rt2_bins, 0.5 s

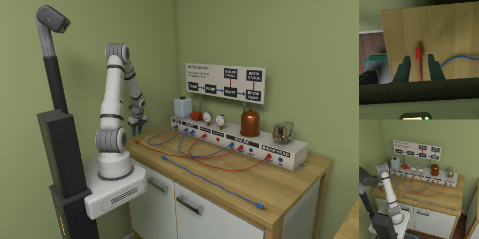R 391 331 71, 0 26 -97, 100 2 0, 32. Base. Camera -395 -968 652, 63 71 -32, 73 -68 -5

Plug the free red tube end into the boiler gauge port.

0 127 131 124 127 128 129 180 128 128 128
